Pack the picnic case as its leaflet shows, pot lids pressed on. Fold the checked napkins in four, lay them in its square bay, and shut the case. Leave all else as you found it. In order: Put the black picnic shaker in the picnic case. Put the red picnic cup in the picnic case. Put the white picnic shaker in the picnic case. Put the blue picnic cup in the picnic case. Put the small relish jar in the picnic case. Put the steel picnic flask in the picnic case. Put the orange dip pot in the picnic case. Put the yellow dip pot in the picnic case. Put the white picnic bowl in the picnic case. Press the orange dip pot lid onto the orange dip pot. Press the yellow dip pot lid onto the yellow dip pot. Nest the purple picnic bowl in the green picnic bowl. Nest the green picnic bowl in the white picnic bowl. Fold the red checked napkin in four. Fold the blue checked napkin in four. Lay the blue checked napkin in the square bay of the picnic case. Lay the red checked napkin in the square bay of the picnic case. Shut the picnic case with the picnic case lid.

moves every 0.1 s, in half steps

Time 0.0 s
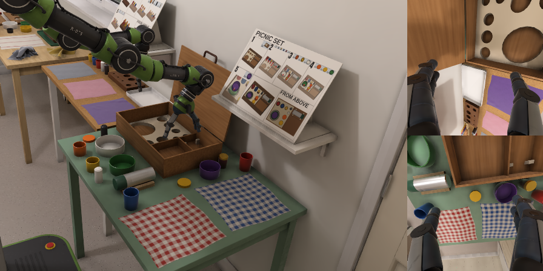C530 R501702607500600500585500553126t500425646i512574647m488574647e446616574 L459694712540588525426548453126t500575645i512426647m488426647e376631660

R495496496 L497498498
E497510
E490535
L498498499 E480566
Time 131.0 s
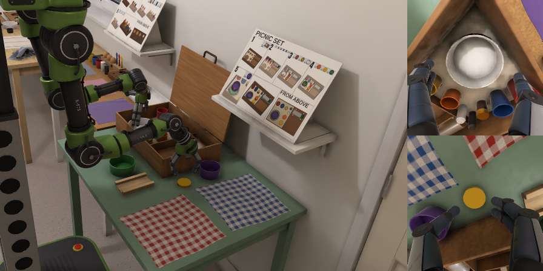C530 R507741595500600500402500479056t500464645i512536647m488536647e421688538 L449735695499600501522500598126t500580643i512422644m488421644e370687635

hold
hold
L495482497t500493503i500508503m500509503
L491466495t500490503i500511503m500512503
L484450491t500491502i500510502
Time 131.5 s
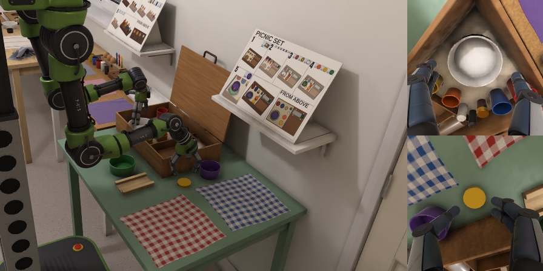C530 R507741595500600500402500479056t500464645i512536647m488536647e421688538 L448733695499600501522500598126t500576644i512425645m488426645e370687635

L474446486t500487501i500512501m500512501
L452454479t500488500i500512500m500512500
L429466471t500488500i500511500m500511500
L409480462t500489500i500511500m500511500
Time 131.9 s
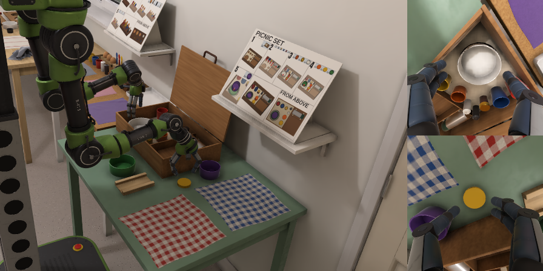C530 R507741595500600500402500479056t500464645i512536647m488536647e421688538 L441724692499600501522499598100t500559646i512442647m488442647e364688632

L396488458498500499500t500489500i500511500m500511500
L389494456t500497500i500499500m500500499
L388498455t500496500i500503500m500503500
L389506454i500503500m500503500
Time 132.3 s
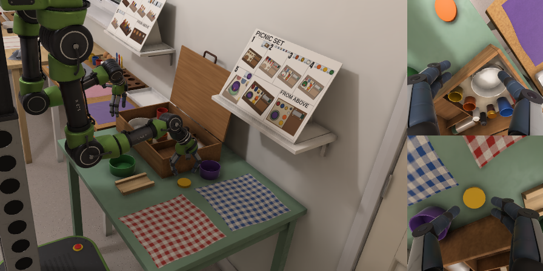C530 R507741595500600500402500479056t500464645i512536647m488536647e421688538 L421723684500600500522500598085t500551646i512448647m488449646e347687621

L391514453500500500500t500496500i500504500m500505500
L397528451t500496500i500504500m500505500
L401540451t500498500i500501500m500502500
L411550454t500493500i500506500m500506500
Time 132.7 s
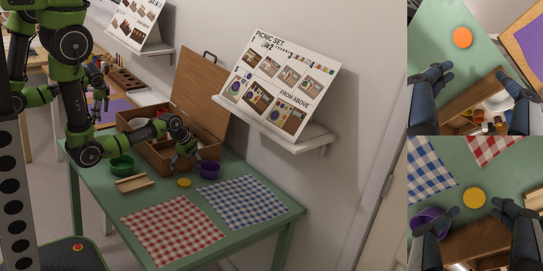C530 R507741595500600500402500479056t500464645i512536647m488536647e421688538 L402727676500600500522500598076t500547646i512453647m488454647e330682607

L423556461t500499500i500501500m500501500
L445560471t500494500i500505500m500505500
L463560480t500502500i500500499m500499500
L480556487
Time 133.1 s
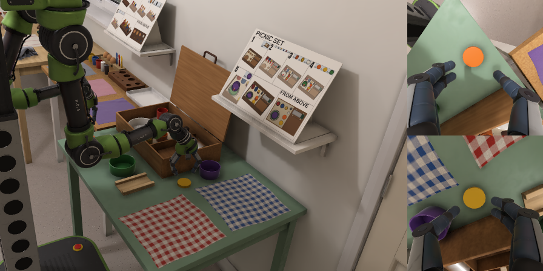C530 R507741595500600500402500479056t500464645i512536647m488536647e421688538 L391738671500600500522500598068t500542646i512457647m488458647e322677598

L487550491i500499500
L493532496
hold
L498502499
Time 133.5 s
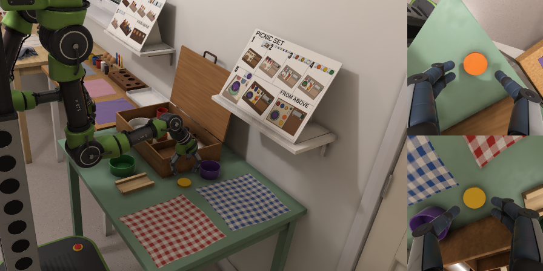C530 R507741595500600500402500479056t500464645i512536647m488536647e421688538 L389744670500600500522500598072t500545646i512456647m488456647e321676597

hold
hold
R498500499t500491501i500508500m500508500 L498500499
R498502499 L498502499
R498506499t500493500 L498504499
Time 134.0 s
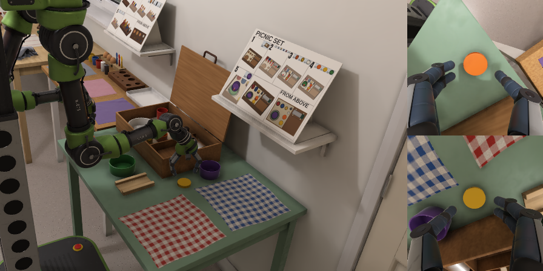C530 R507741595500600500402500479070t500456646i512543647m488543647e421688538 L389745670500600500522500598072t500545646i512456647m488456647e321676597

R500510500502500501500 L498506499
R500512500 L500508500
R500512500 L500510500
R500512500 L500510500
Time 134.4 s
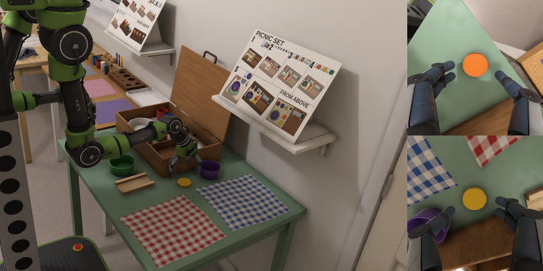C530 R507744595500600500402500479072t500455645i512544647m488544647e421688538 L389746670500600500522500598072t500545646i512456647m488456647e321676597

R500512500 L498510499
R500512500 L498510499
R498512499 L498510499
R498512499 L498508499
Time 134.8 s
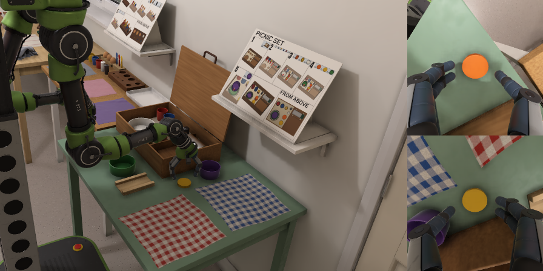C530 R507746595500600500402500479072t500455645i512544647m488544647e422688539 L389748670500600500522500598072t500545646i512456647m488456647e321676597

R498512499 L498508499
R500512500 L500510500
R500512500 L500510500
R500512500 L500510500
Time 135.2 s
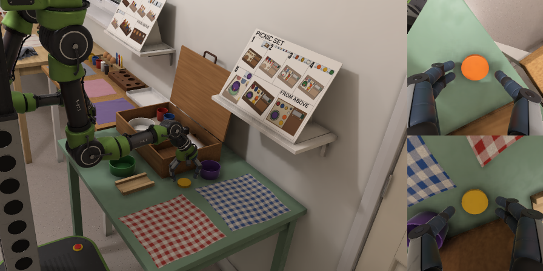C530 R507748595500600500402500479072t500455645i512544647m488544647e422688539 L390750670500600500522500598072t500545646i512456647m488456647e322677597

R500512500 L498510499
R500512500 L498510499
R498512499 L498510499
R498512499 L498510499
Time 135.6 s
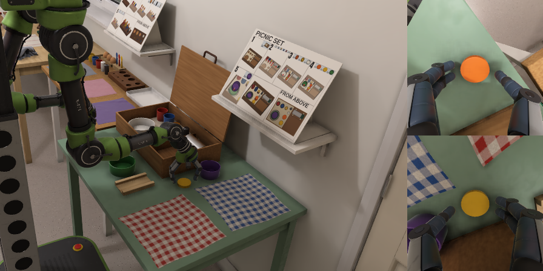C530 R507751595500600500402500479072t500455645i512544647m488544647e422688539 L389752670500600500522500598072t500545646i512456647m488456647e322677598

R498512499 L498510499
R500512500 L498510499
R500512500 L498508499
R498510499 L498508499
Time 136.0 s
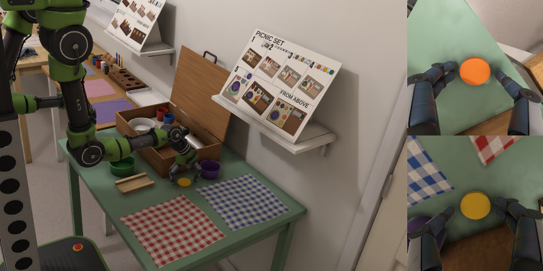C530 R507753595500600500402500479072t500455645i512544647m488544647e422688539 L389754670500600500522500598072t500545646i512456647m488456647e322677598

R498508499 L498506499
R498506499 L498504499
hold
hold
L500500500
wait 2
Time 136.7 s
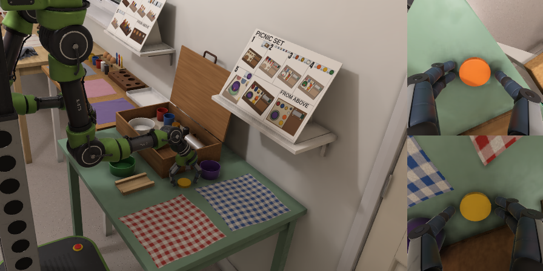C530 R507754595500600500402500479072t500455645i512544647m488544647e423688539 L389755670500600500522500598072t500545646i512456647m488456647e323677598

L498500499
hold
Rt500505500i500495500m500496500 Lt500496500i500505500m500505500
hold
Rt500505500i500495500m500495500 Lt500495500i500505500m500505500
Rt500505500i500495500m500495500 Lt500495500i500505500m500505500
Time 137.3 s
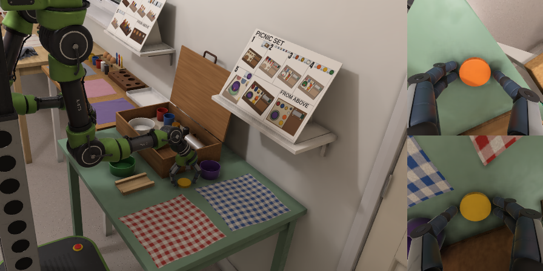C530 R507754595500600500402500479064t500459645i512540647m488540647e423688539 L389755670500600500522500598065t500541646i512459647m488460647e323677598

Rt500505500i500495500m500495500 Lt500495500i500505500m500505500
Rt500505500i500495500m500495500 Lt500495500i500505500m500505500
Rt500505500i500495500m500495500 Lt500495500i500505500m500505500
Rt500505500i500495500m500494500 Lt500495500i500505500m500505500
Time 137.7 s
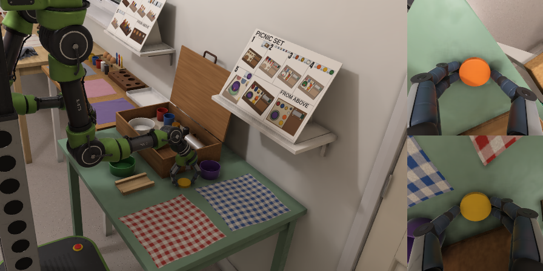C530 R507754595500600500402500479053t500465645i512534647m488535647e423688539 L389755670500600500522500598054t500536646i512464647m488465647e323677598

Rt500501500i500495500m500494500 Lt500495500i500505500m500505500
Rt500503499i500497499m500497499 Lt500499500i500505500m500499500
Rt500509498i500494498m500494498 Lt500499500i500501500m500501500
Rt500515497i500492498m500491498 Lt500493498i500504499m500505499
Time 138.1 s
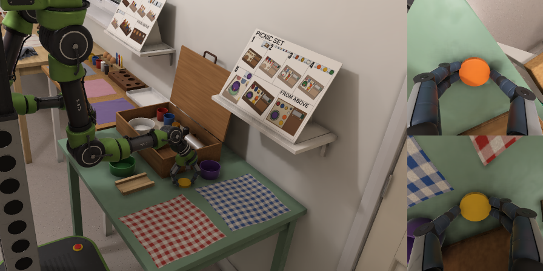C530 R507754595500600500402500479049t500466645i512532646m488533647e423688539 L389755670500600500522500598051t500535646i512467647m488466647e323677598

Ri500491498 Lt500488497i500507498m500509498
Rt500514497i500490498m500489498 Lt500485496i500510498m500512498
Lt500487497
Li500511498
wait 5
L500502500
hold
hold
